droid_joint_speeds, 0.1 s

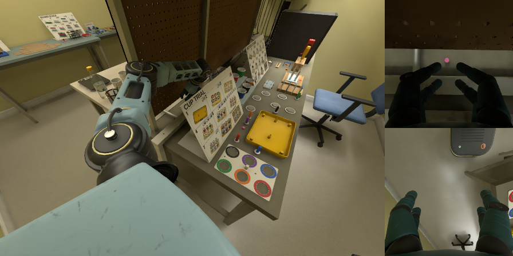R joints 134 61 -136 128 -78 73 147, 378 -236 143, 0 0 -100, 0 100 0, 112, tips 19 -66 131, 19 66 131, -19 66 131, -19 -66 131. L joints 93 69 -106 64 -108 85 18, 455 634 96, -15 41 -90, 94 35 0, 26, tips 19 21 131, 19 -21 131, -19 -21 131, -19 20 130. Torso joints 668. Base. Head 55 48. Camera 98 66 567, 38 55 -74, 82 -57 0

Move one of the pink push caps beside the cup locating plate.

[0.00, 0.00, 0.00, 0.01, 0.00, 0.00, 0.00, 0.00, 0.000, 0.000, 0.000, 0.000, 0.000, 0.000, 0.000, 0.000, 0.000, 0.000, 0.000, 0.000, -0.07, 0.10, -0.02, 0.13, -0.05, -0.10, 0.04, 0.77, 0.000, 0.000, 0.000, 0.000, 0.000, 0.000, 0.000, 0.000, 0.000, 0.000, 0.000, 0.000, 0.000, 0.000, 0.000, 0.00, 0.00, 0.00]
